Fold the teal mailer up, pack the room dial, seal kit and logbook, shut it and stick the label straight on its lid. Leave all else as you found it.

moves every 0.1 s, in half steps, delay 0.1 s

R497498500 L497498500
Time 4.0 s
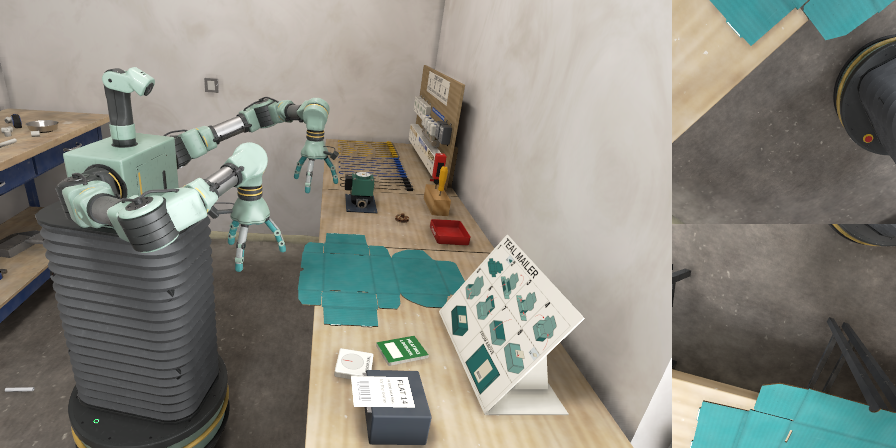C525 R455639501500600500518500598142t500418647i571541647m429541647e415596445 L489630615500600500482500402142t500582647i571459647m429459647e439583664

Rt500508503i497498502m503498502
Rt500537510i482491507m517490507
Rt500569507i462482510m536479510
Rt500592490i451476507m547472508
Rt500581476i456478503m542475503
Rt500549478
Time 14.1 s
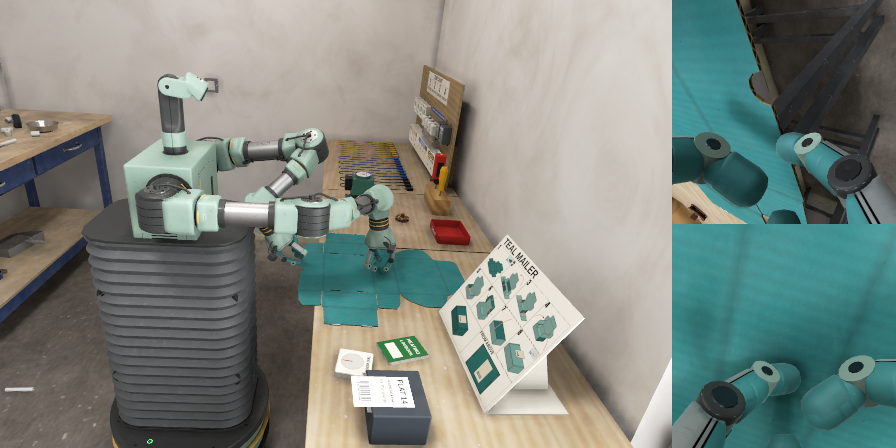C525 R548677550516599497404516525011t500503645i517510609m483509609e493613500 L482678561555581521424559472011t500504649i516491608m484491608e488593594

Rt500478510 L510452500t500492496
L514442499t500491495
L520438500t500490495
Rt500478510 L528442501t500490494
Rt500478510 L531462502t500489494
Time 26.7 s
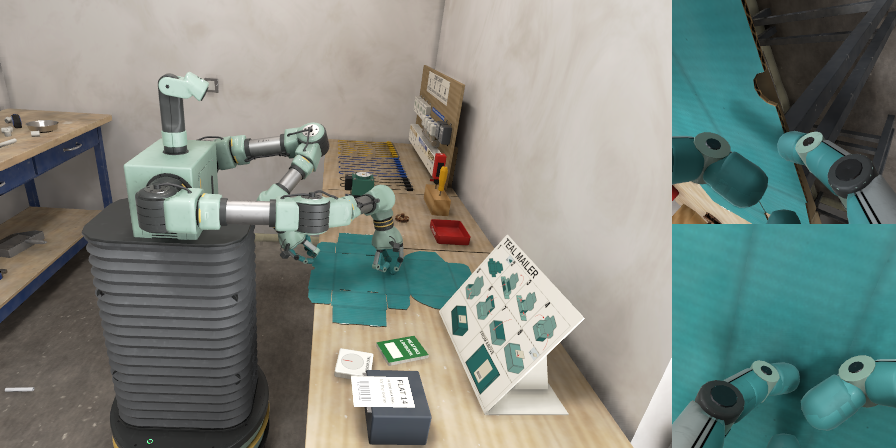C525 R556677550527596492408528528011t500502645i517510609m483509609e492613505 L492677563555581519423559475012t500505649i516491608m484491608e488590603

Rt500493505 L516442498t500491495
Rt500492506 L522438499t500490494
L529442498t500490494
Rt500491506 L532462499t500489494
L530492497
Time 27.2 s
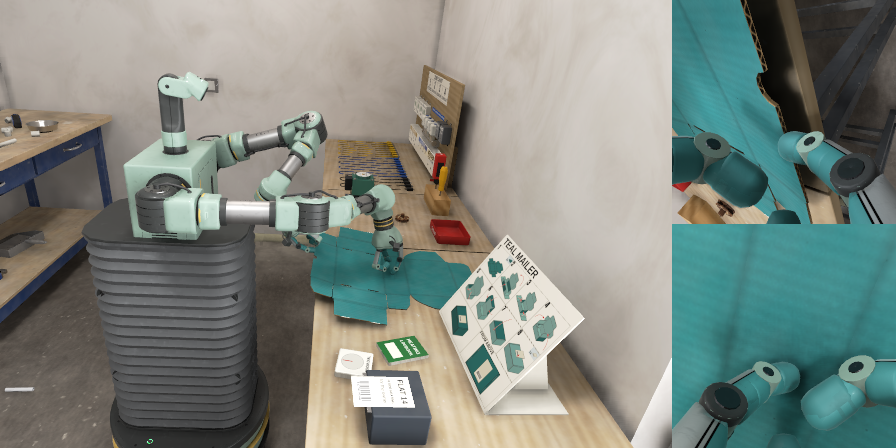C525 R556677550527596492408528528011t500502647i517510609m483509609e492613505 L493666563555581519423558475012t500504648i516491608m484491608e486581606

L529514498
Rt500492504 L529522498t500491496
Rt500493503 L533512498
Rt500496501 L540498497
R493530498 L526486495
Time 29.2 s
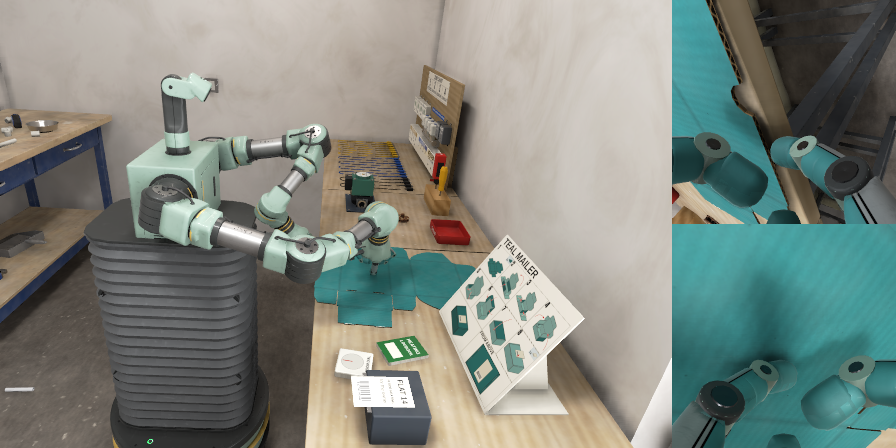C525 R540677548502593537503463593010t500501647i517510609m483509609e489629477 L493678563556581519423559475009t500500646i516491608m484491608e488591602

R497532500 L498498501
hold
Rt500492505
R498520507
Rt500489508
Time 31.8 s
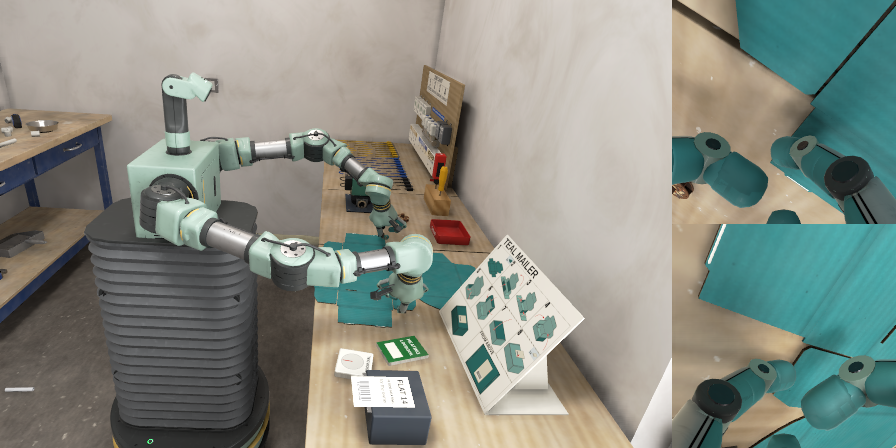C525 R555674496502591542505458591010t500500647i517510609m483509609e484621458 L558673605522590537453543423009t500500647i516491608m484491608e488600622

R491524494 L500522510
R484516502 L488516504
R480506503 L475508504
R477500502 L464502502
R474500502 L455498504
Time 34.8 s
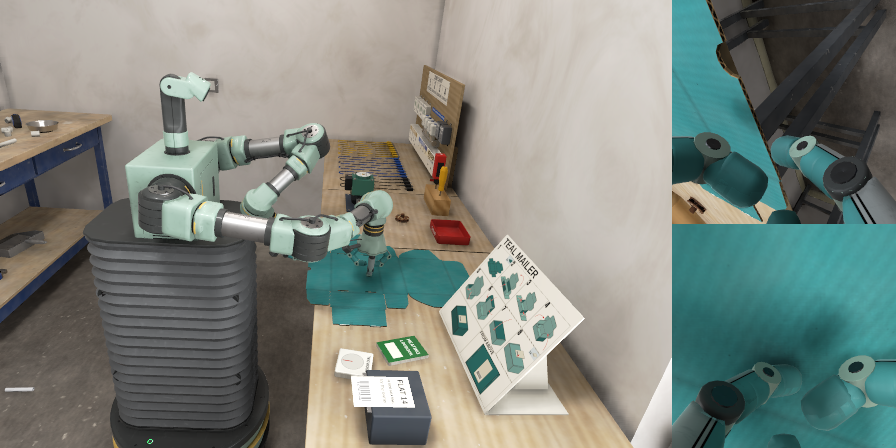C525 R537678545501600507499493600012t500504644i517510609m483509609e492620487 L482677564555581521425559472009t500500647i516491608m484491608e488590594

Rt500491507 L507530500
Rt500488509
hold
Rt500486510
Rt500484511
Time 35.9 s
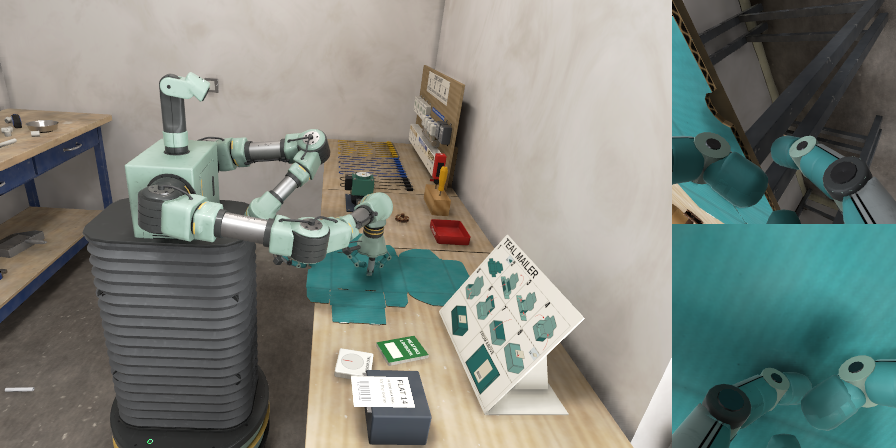C525 R537679545501600509499491600016t500510640i517510609m483509609e492621487 L487683564555581521424559472009t500500647i516491608m484491608e489594596

Rt500474514 L525480504e500488530
Rt500473514 L511474502e498486521
Rt500471515 L504470502e496482515
Rt500469515 L504468502t500499499
Rt500468515 L506466501
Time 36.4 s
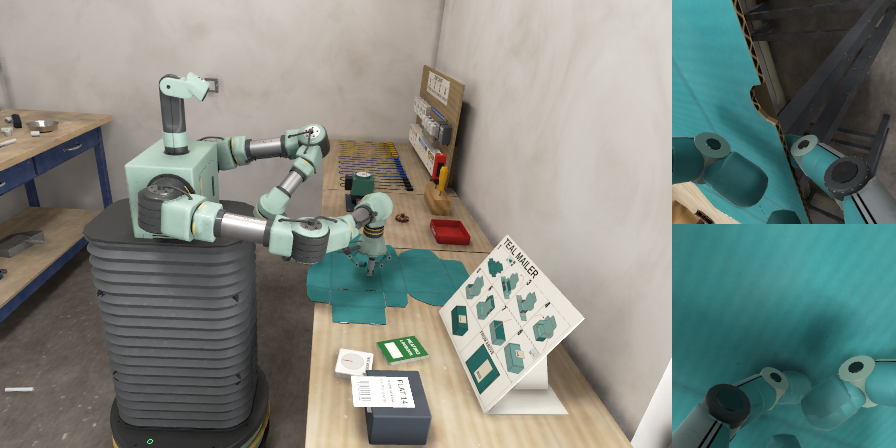C525 R537678545501600509499491600016t500509641i517510609m483509609e492621487 L492679565555581521424559472010t500501648i516491608m484491608e488591602

Rt500466515 L506468501
Rt500465515 L504476499t500495497
Rt500464515 L503486500t500493496
Lt500492495
Rt500463514 L500492500t500491494
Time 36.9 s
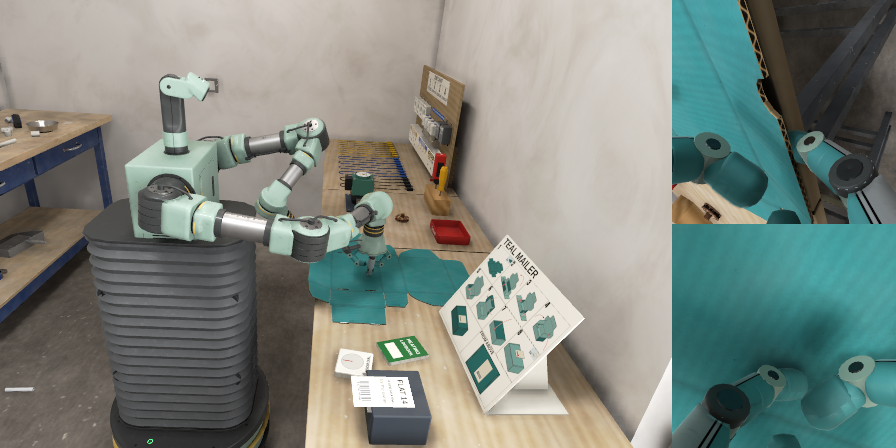C525 R537678546501600509499491600014t500507643i517510609m483509609e492621487 L493674565555581521424559472012t500505649i516491608m484491608e487587603

Rt500463514 Lt500490494
Rt500462514
Lt500491495
Lt500490495
hold
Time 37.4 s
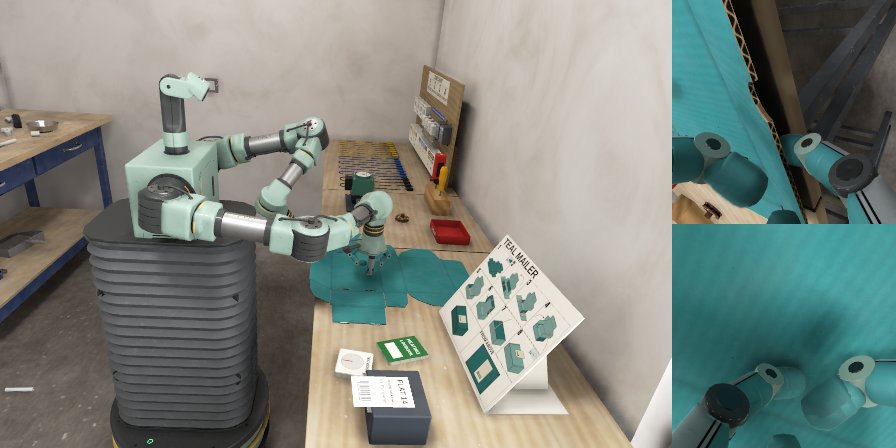C525 R537678546501600509499491600013t500506643i517510609m483509609e492621487 L493673565555581521424559472010t500502647i516491608m484491608e487586603

Rt500463513 Lt500491495
Rt500464513
Lt500492495
Rt500463514 L503494500
Rt500463514 L513480500
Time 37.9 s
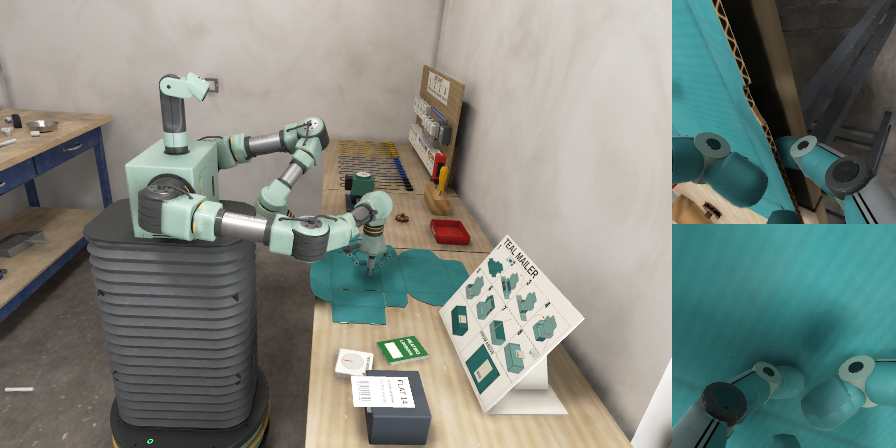C525 R537678546501600509499491600013t500505643i517510609m483509609e492621487 L493673565555581521424559472009t500500647i516491608m484491608e487586603

L524464499
L540454500
L553452500
L563458500
L570468500
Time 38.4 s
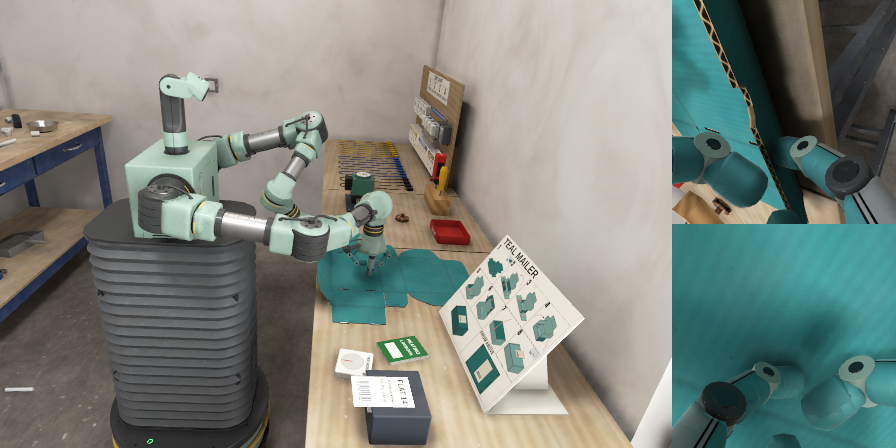C525 R537678546501600509499491600013t500505643i517510609m483509609e492621487 L498668565555581521424559472009t500500646i516491608m484491608e486582607

L573484500t500493496
L573498500
L570514500t500495497
L556516501t500496498
L520492507t500496498
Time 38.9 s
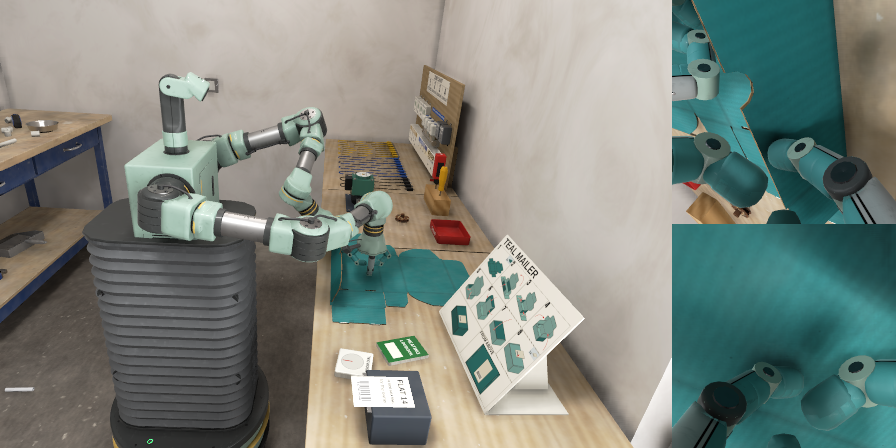C525 R537678546501600509499491600013t500505643i517510609m483509609e492621487 L512664565555581521424559472010t500498646i516491608m484491608e485581612

L480462517
L446442528t500499500
L436446535492494499500e478464544
Rt500464514 L459462536466470491500t500504502
L492480533438444484500t500505502
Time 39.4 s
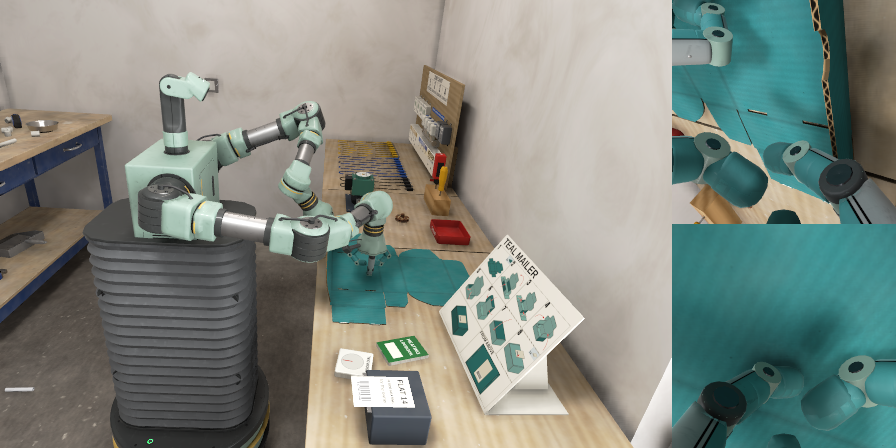C525 R537678546501600509499491600013t500505643i517510609m483509609e492621487 L509658569556581520425559471012t500495644i516491608m484491608e482575617

L514494532417424482500
L518496531409418486500
L513496530407416492500t500501501
L507496530406416498500
L501498532405414506500
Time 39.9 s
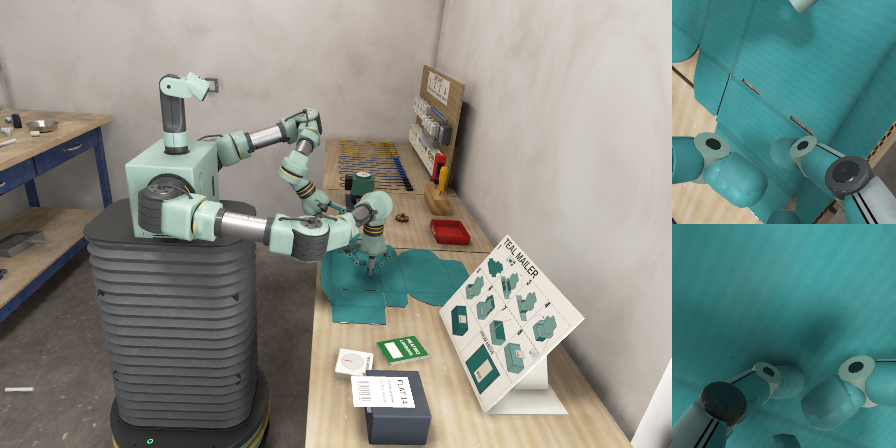C525 R537678546501600509499491600013t500505643i517510609m483509609e492621487 L509655575558581503459533415009t500500646i516491608m484491608e480587639

L498500531406414511500
L492500533406414518500
L488502531409416526500
L483504530411416532500
L478506531414416539500
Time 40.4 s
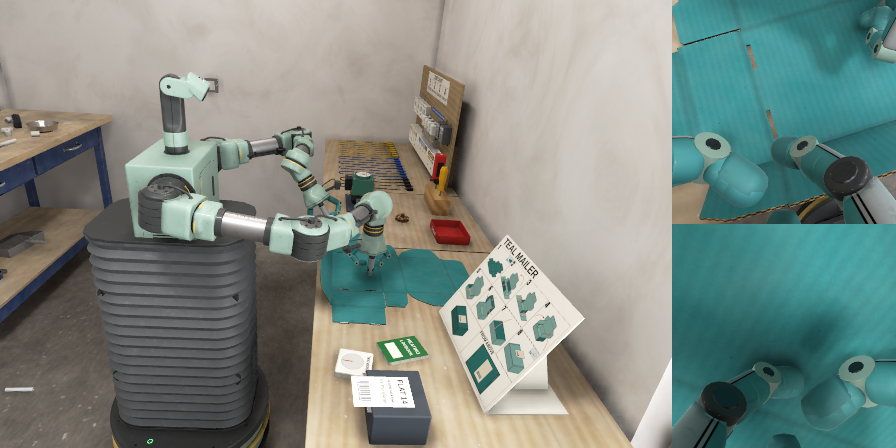C525 R537678546501600509499491600013t500505643i517510609m483509609e492621487 L508655581555582482520466408009t500500647i516491608m484491608e471609661

L474508529416414545500
L473508530421414552500
Rt500465513 L469510528425414556500
L469512528430414563500
L469516528433414568500
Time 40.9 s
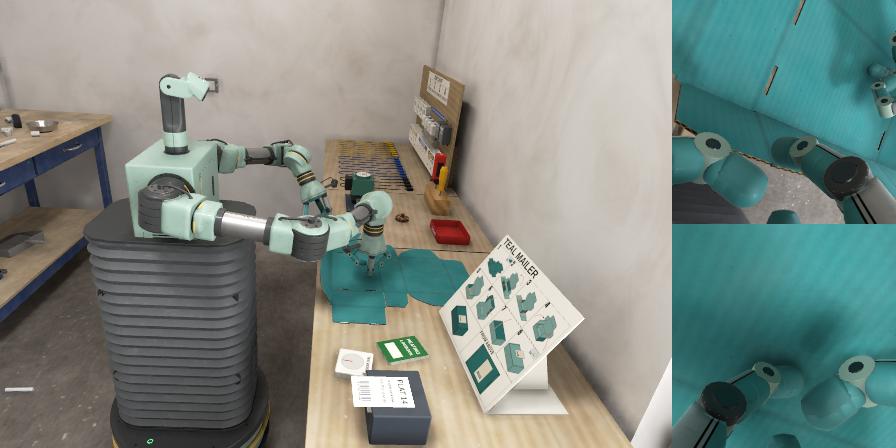C525 R537678546501600509499491600013t500504643i517510609m483509609e492621487 L502657587545582464577444470009t500500647i516491608m484491608e458626674

L469518526438416571500
L471520524445416576500
L475522524450416580500
L481524522456414585500
L489526518463414588500
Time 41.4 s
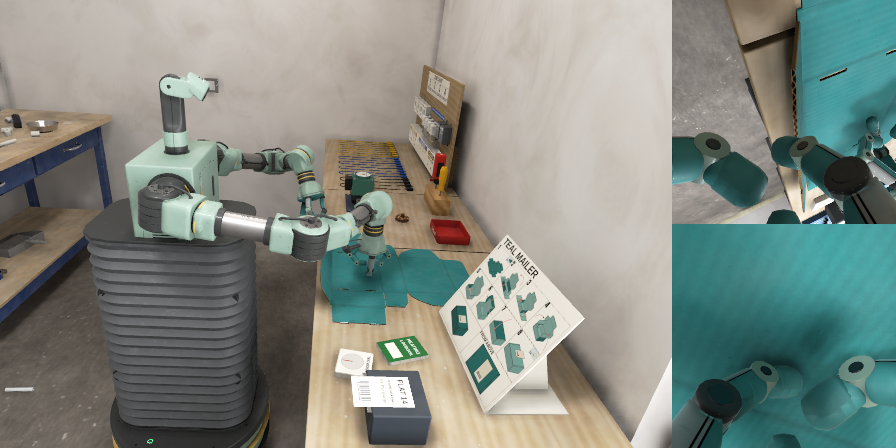C525 R537678547501600509499491600012t500504642i517510609m483509609e492621487 L495661593529582450591494542009t500500647i516491608m484491608e446636679

L499528516470414590500
L510530513476414591500
L523534510484414592500
L529532508489422586500
L524522505496446561500
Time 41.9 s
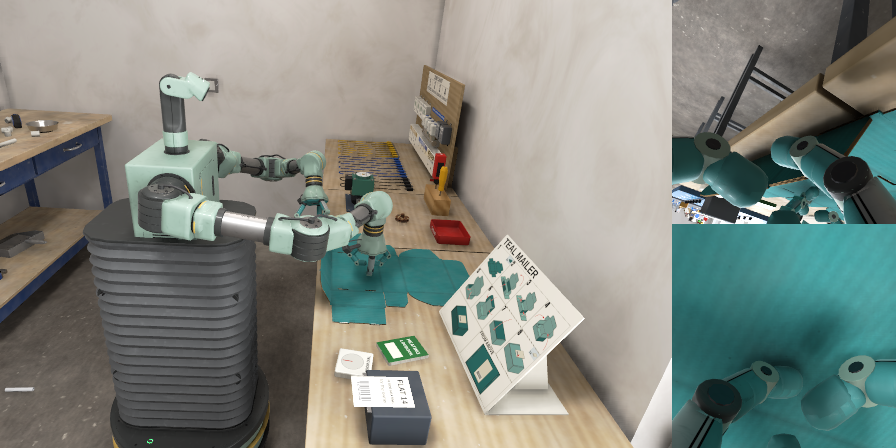C525 R537678547501600509499491600012t500504642i517510609m483509609e492621487 L494667597509582443533551579009t500500647i516491608m484491608e445642678

hold
L504502499
Rt500465515
hold
hold
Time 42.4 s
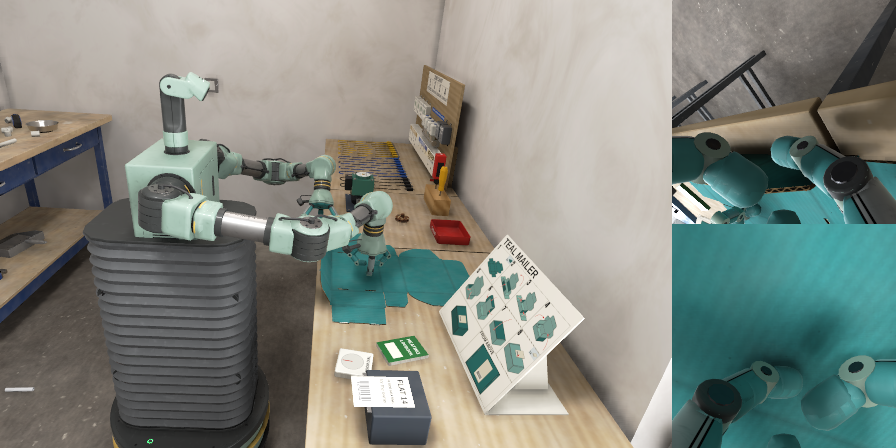C525 R537678547501600509499491600012t500504642i517510609m483509609e492621487 L497670598500582443499557582009t500500647i516491608m484491608e448644675

Rt500463514
Rt500462514
Rt500461514 L504500495
hold
hold
Rt500460514
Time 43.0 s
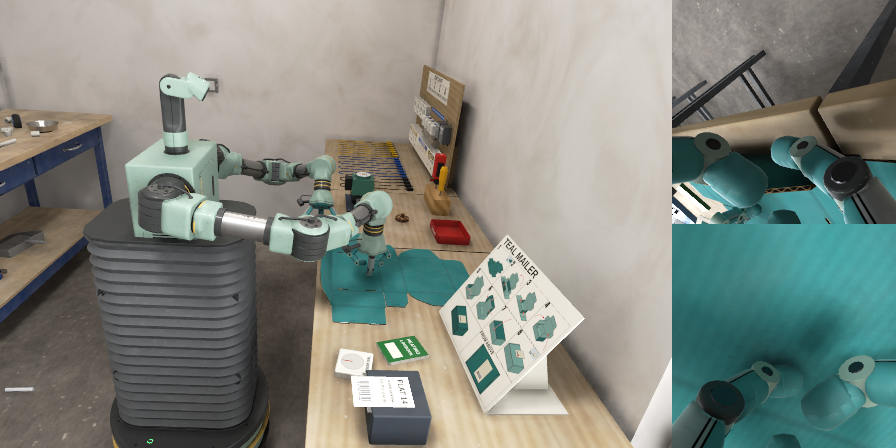C525 R537678547501600509499491600012t500504643i517510609m483509609e492621487 L497670597500582443500557582009t500500647i516491608m484491608e448644675

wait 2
Rt500460514 L520492497
L540484497
Rt500459514 L557478492
L561476484
L558476471
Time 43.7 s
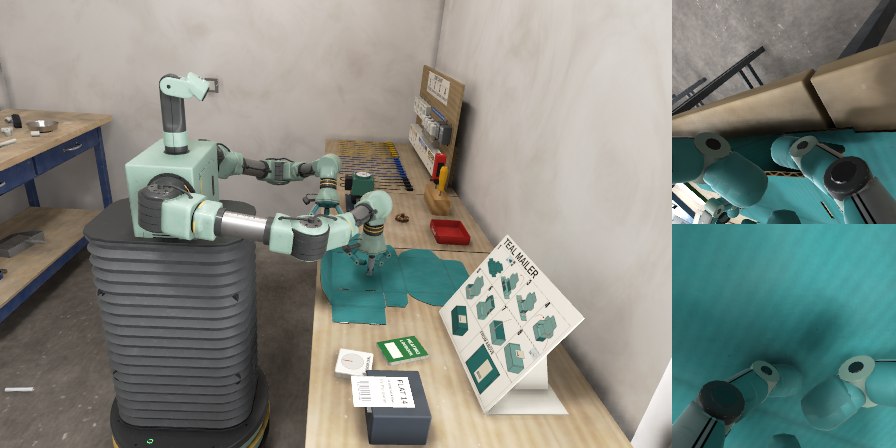C525 R537678547501600509499491600012t500503644i517510609m483509609e492621487 L503668597500582443500557582009t500500647i516491608m484491608e452643673

L554478459
L545484446
L534490439t500499499
L520496433
L507502430
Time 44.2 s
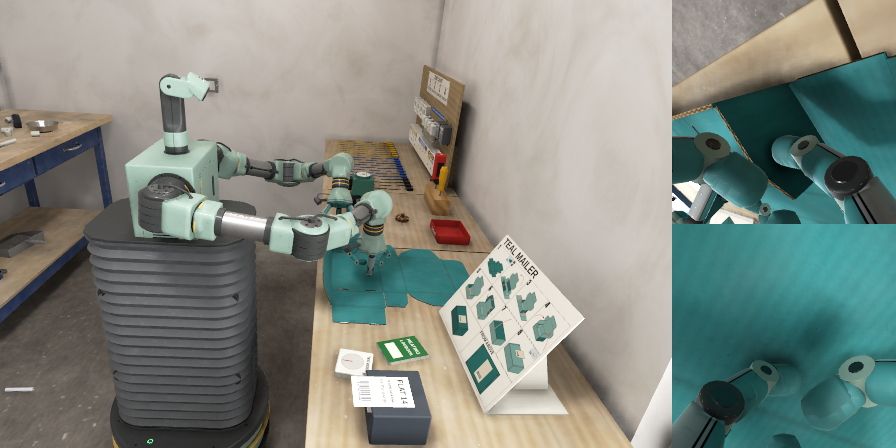C525 R537678547501600509499491600011t500503644i517510609m483509609e492621487 L513664588500582443500557582009t500500647i516491608m484491608e462641664

L493506430
L484508442
L495502484
L510492530
L510490573
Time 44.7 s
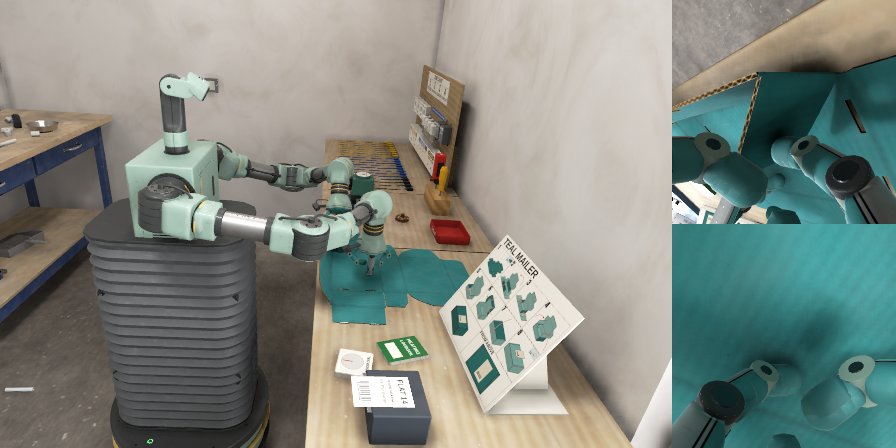C525 R537678547501600509499491600011t500503644i517510609m483509609e492621487 L512665578500582443500557582009t500500646i516491608m484491608e467643657

Rt500460513 L502496593
L520512593500496500500
Rt500461513 L550526583500490500500
L582530566498486501500
L600528553498484501500
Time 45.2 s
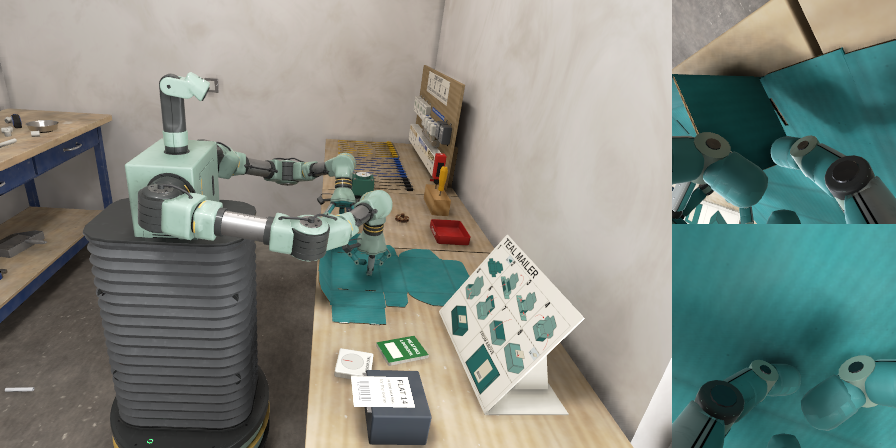C525 R537678547501600509499491600011t500503644i517510609m483509609e492621487 L517667596502582442497558582009t500500646i516491608m484491608e461640666

L612520539500484500500
L616516528500484500500
L617518520502484499500
L612520516499484498500
L595524514500486497500
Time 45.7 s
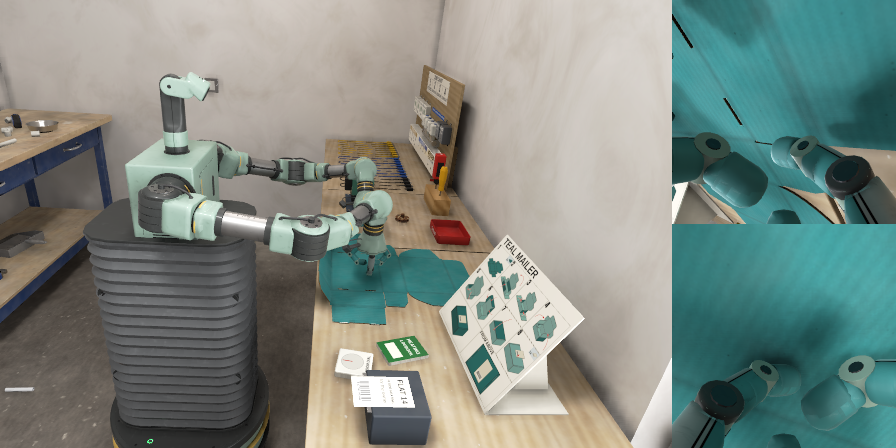C525 R537678547501600509499491600011t500503644i517510609m483509609e492621487 L541671604508581442488559580009t500500646i516491608m484491608e469637658

L574524512500488497500
L546528505502492499500
L523530498
L508526491
L502516486
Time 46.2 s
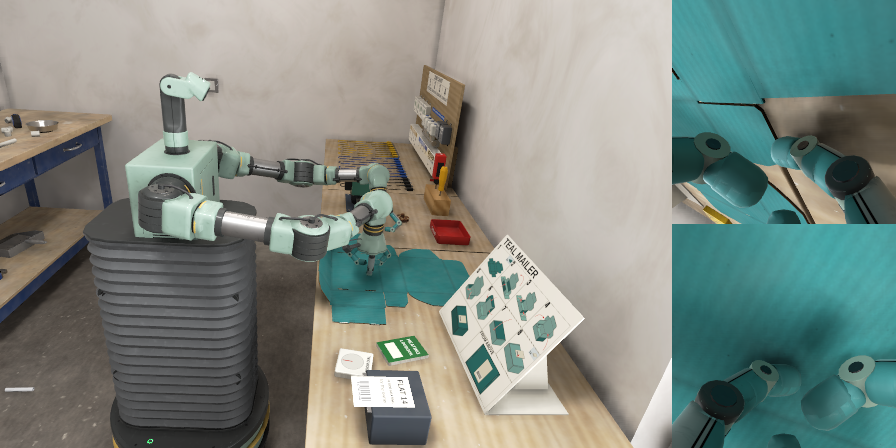C525 R537678547501600509499491600011t500503644i517510609m483509609e492621487 L553677605512581442483559579009t500500646i516491608m484491608e477634647

L500506483
L499500478
L500500480t500501501
hold
L500494487
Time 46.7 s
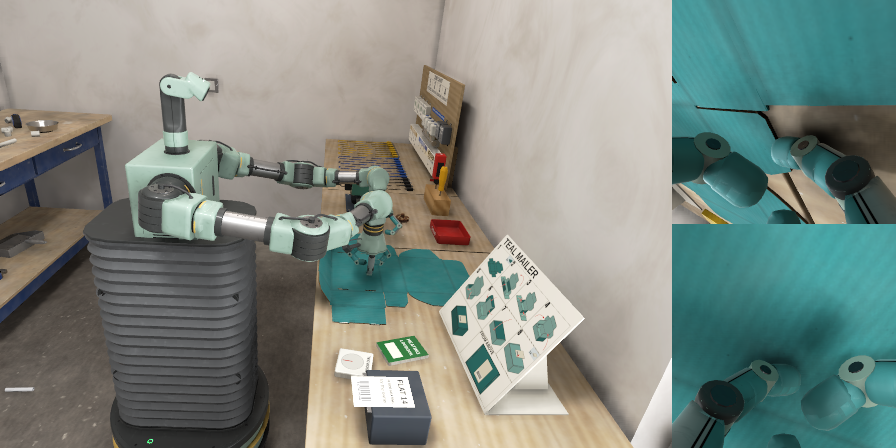C525 R537678547501600509499491600011t500503644i517510609m483509609e492621487 L553678603513581443483559579009t500500647i516491608m484491608e477636646

Rt500462513 L500488487
L499480486
L499472486
L500464483t500495497
L499460478
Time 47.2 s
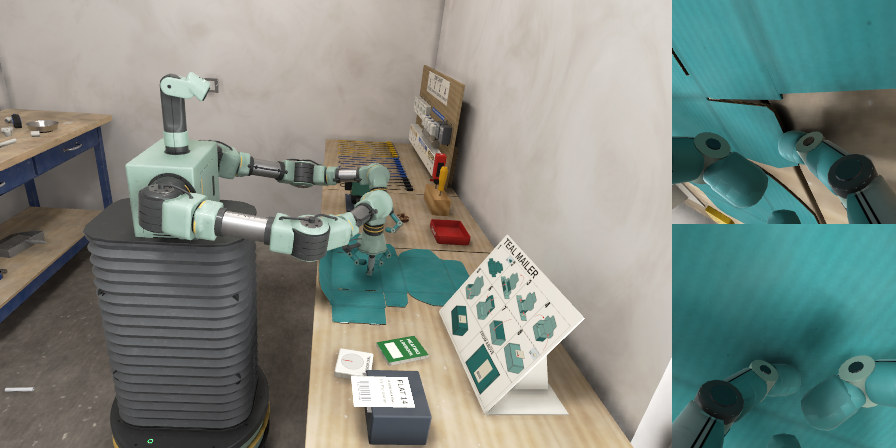C525 R537678547501600509499491600011t500503644i517510609m483509609e492621487 L553675602513581443483558579012t500505649i516491608m484491608e477634647

L500460473t500493496
L498462471t500492496
L500468487t500492496
L500480510t500493497
L501508534
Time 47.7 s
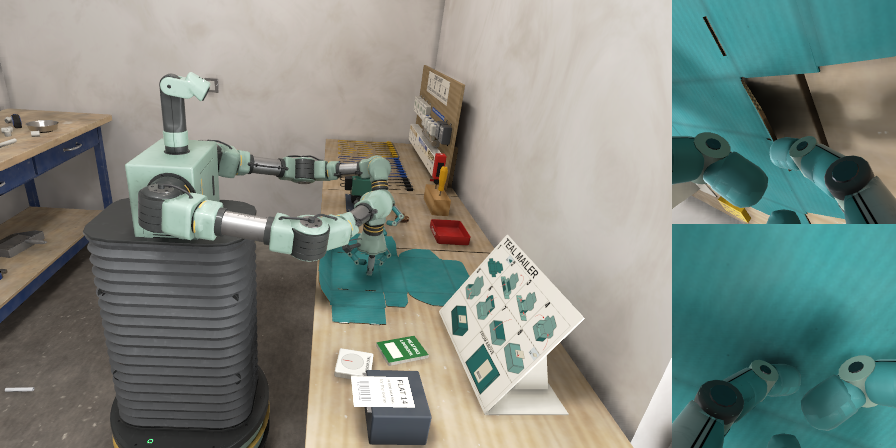C525 R537678547501600509499491600011t500503644i517510609m483509609e492621487 L553667600513581443483558579010t500498645i516491608m484491608e478631647

L500536547t500502501
L499560536t500504502
Rt500461514 L500566513
L500550493
Rt500460514 L500530477
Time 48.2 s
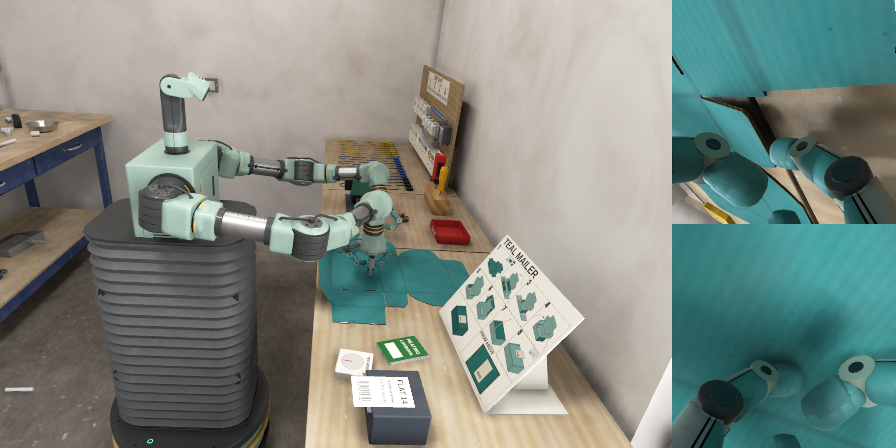C525 R537678547501600509499491600012t500503643i517510609m483509609e492621487 L553676606512581442483559579009t500499646i516491608m484491608e477633648

L500510470
L499502466
L501500474
Lt500501501
hold
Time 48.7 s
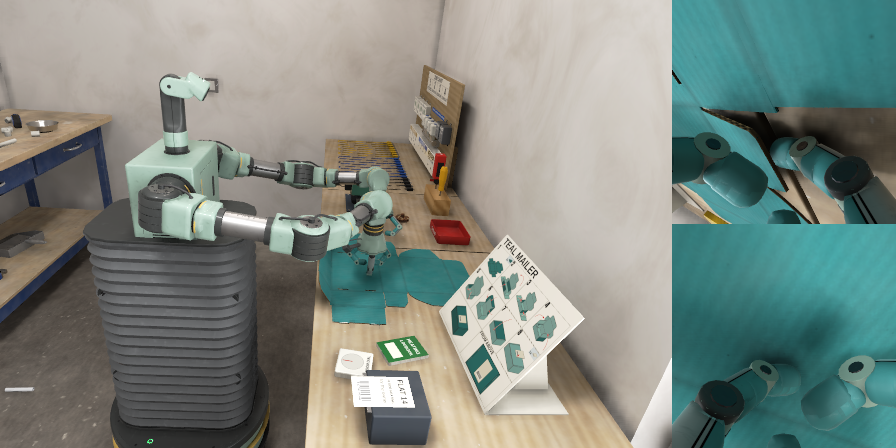C525 R537678547501600509499491600011t500503644i517510609m483509609e492621487 L553678601513581443483559579009t500499646i516491608m484491608e477636646

hold
L501490484t500502501
L502478473
Rt500461513 L502462463
L501450464
L500446457t500499499
